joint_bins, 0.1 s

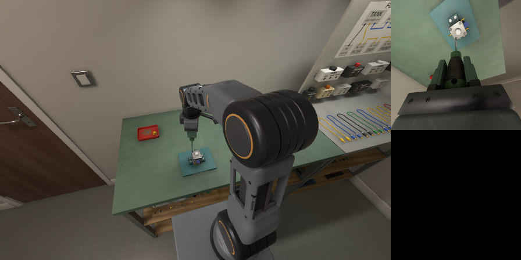R joints -7 8 112 0 60 116, 445 44 232, 0 0 -100, -94 33 0, 31. Torso joints 567. Base. Head -15 47. Camera 16 146 715, 66 -18 -73, -26 -97 0

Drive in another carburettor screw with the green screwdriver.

128 128 128 128 128 128 65 128 128 128 128 128 128
